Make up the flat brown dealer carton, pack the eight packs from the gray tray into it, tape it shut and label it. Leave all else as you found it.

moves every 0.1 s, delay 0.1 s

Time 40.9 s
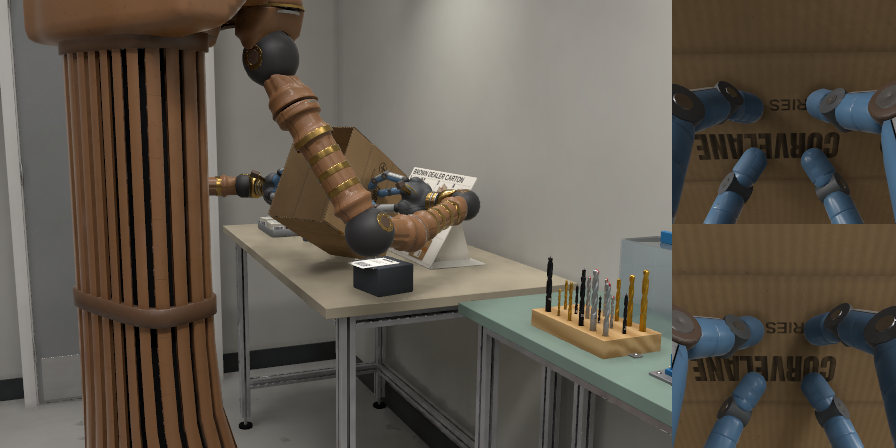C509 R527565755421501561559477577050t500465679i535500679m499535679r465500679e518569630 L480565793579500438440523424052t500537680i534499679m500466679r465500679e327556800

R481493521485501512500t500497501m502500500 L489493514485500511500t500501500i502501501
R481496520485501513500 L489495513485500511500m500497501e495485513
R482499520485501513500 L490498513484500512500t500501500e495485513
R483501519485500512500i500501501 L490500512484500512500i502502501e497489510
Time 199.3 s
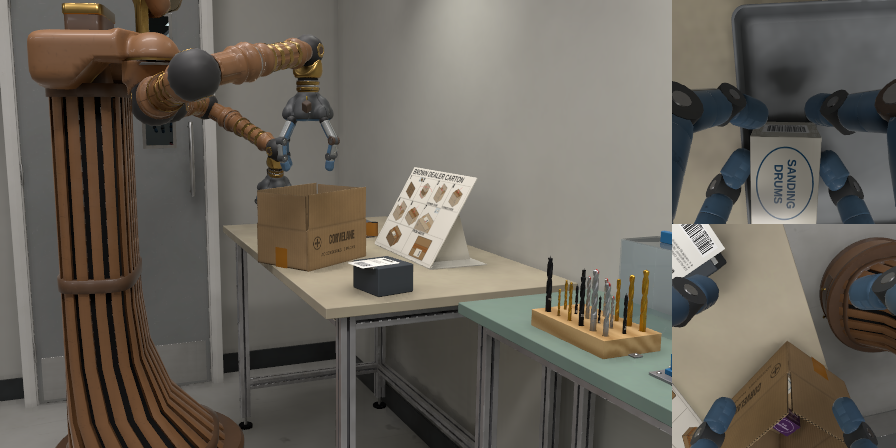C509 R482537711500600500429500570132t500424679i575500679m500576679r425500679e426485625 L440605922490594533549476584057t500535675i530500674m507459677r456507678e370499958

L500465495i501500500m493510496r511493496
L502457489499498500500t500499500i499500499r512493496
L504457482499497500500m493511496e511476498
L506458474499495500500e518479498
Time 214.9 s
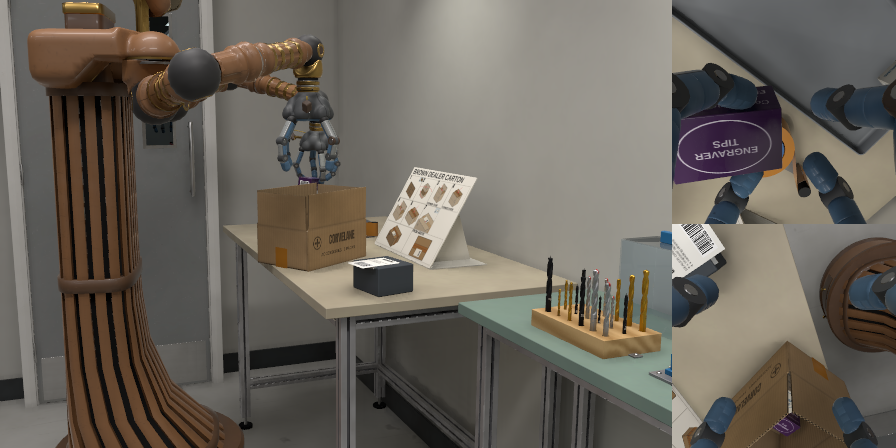C509 R482537711500600500429500570132t500424679i575500679m500576679r425500679e426485625 L482565906500599515479485597065t500540676i545505677m495456677r464500674e396471949

L495484447495524500500e516500494
L495484447495524500500e518500493
L495484447495524499500e519499492
L495483447496524499500
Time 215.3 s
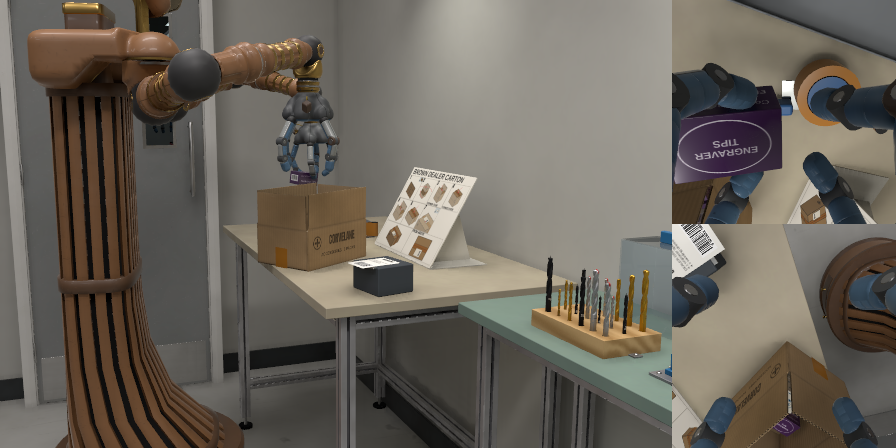C509 R482537710500600500429500570132t500424679i575500679m500576679r425500679e426485625 L480558882504600508515491598065t500540676i545505677m495456677r464500674e402469947

L494483447497523498500
L494484448497523498500e525500488
L494484448497524498500e527500486
L494484448497524497500e528500484
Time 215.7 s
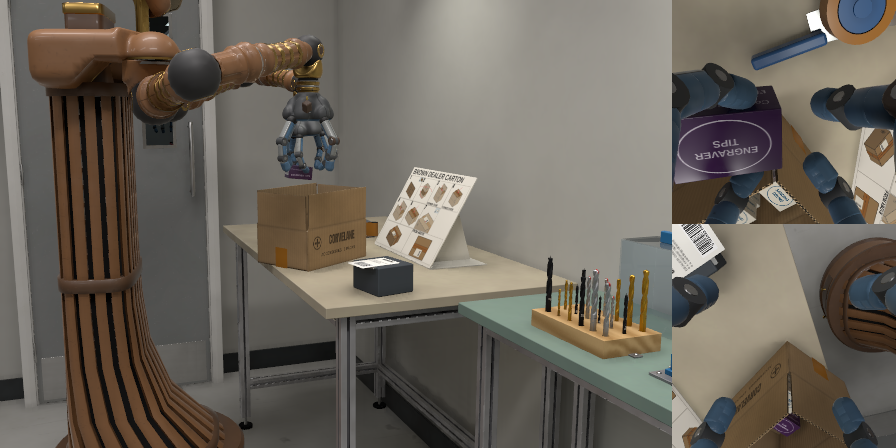C509 R482537710500600500429500570132t500424679i575500679m500576679r425500679e426485625 L478551859509600502549494587065t500540676i545505677m495456677r464500674e412468942

L494485448497524496500e528501483
L495486448497523496500e531502479
L495489447498523496500e533502477
L494491447498524496500e534503474
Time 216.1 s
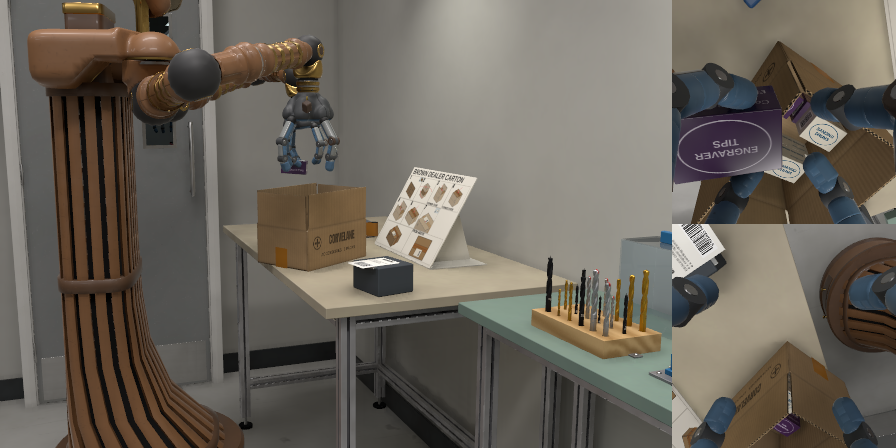C509 R482537710500600500429500570132t500424679i575500679m500576679r425500679e426485625 L477545835514599495577493563065t500540676i545505677m495456677r464500674e425467934

L494493447499523495500e534502472
L494495447499522494500e534502469
L494499448499520495500e533503467
L494504450499517496500e532504465
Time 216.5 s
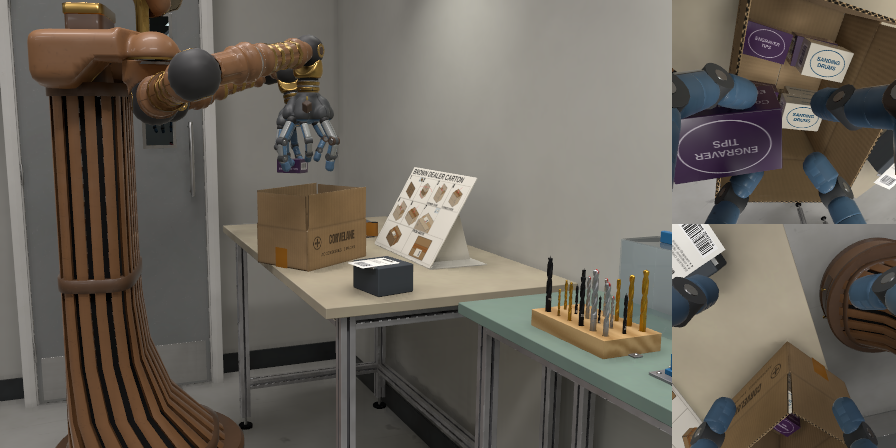C509 R482537710500600500429500570132t500424679i575500679m500576679r425500679e426485625 L475542811518598489594486533065t500540676i545505677m495456677r464500674e440467921

L495512456499512497500e530509465
L496521464499508498500e526514470
L496532474e521518476
L497540483499501499500
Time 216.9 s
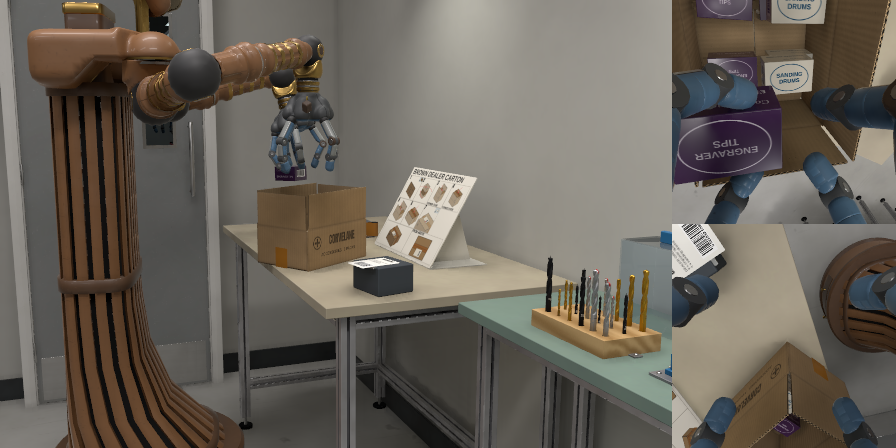C509 R482537710500600500429500570132t500424679i575500679m500576679r425500679e426485625 L473547790520597485598482513065t500540676i545505677m495456677r464500674e453469905

L498547492
L498552498e510533495
L498553502e507533497
L498550502e505532499
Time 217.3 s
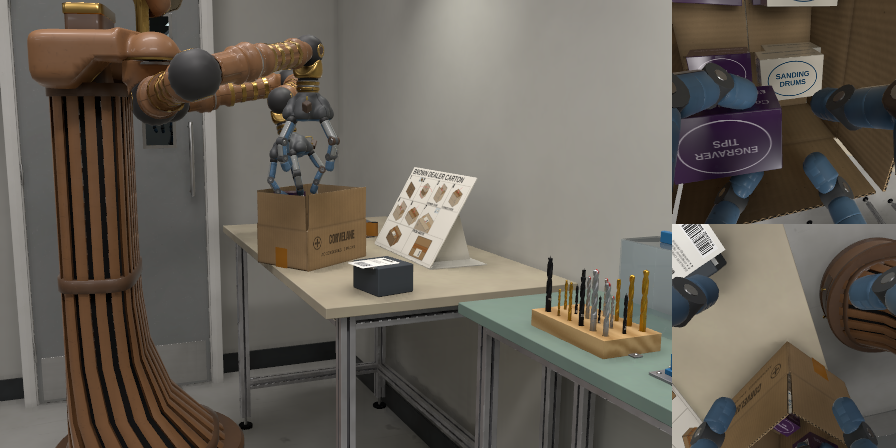C509 R482537710500600500429500570132t500424679i575500679m500576679r425500679e426485625 L473568785520597484598482512065t500540676i545505677m495456677r464500674e460481899

L498544502e504530497
L499537502t500501500i491496497m504508497e503526497
L499529502t500504501i496496499m504503499r495500502e502519498
L498522502t500511502i505496501m504494501r486500503
